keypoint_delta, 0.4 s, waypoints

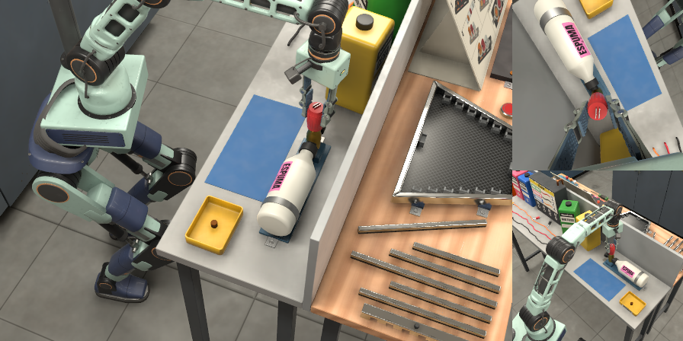R 126 1125 993, -1 100 0, -81 -1 59, 36. Base. Camera 1278, -1 80 60, 100 1 0

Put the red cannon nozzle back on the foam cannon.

R498503500456500511545501485 B500500500
